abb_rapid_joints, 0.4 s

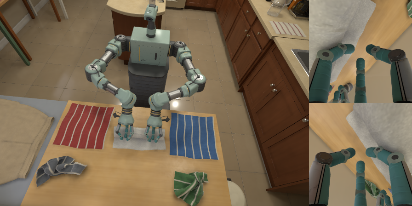R joints 95 20 -95 83 -148 83 107, 709 -78 921, 66 0 -75, -37 87 -33, 24, tips 0 -20 146, 18 10 146, -17 10 147. L joints 96 21 -97 85 -147 82 109, 703 87 922, 66 0 -75, 37 87 33, 25, tips 0 21 147, 19 -11 147, -17 -10 147. Torso joints 259. Base. Camera 1097 61 1848, -58 1 -82, -8 99 7
T_ROB_R: MoveAbsJ [94.8,19.6,-94.9,82.7,-148.2,83.1,106.9], vmax, fine, tool0;
T_ROB_R: g_MoveTo 23.5;
T_ROB_R: Set_thumb [0.0,-19.8,146.4];
T_ROB_R: Set_index [17.7,10.0,146.3];
T_ROB_R: Set_middle [-16.5,9.6,146.7];
T_ROB_L: MoveAbsJ [96.5,21.1,-97.3,85.2,-147.0,82.2,109.1], vmax, fine, tool0;
T_ROB_L: g_MoveTo 25.1;
T_ROB_L: Set_thumb [0.0,20.6,147.1];
T_ROB_L: Set_index [18.5,-10.8,147.1];
T_ROB_L: Set_middle [-17.1,-9.7,146.7];
Set_torso [258.8];
Set_base [0.0,0.0,0.0];

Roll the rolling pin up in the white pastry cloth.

T_ROB_R: MoveAbsJ [93.2,17.0,-93.8,74.5,-146.6,79.4,103.3], vmax, fine, tool0;
T_ROB_R: g_MoveTo 25.7;
T_ROB_R: Set_thumb [0.0,-19.7,146.3];
T_ROB_R: Set_index [21.1,11.6,147.1];
T_ROB_R: Set_middle [-16.9,9.8,146.9];
T_ROB_L: MoveAbsJ [94.8,18.8,-96.3,77.4,-145.4,78.8,105.5], vmax, fine, tool0;
T_ROB_L: g_MoveTo 26.2;
T_ROB_L: Set_thumb [0.0,20.4,147.1];
T_ROB_L: Set_index [19.2,-11.7,147.8];
T_ROB_L: Set_middle [-17.4,-9.7,146.9];
Set_base [-0.1,0.0,0.0];
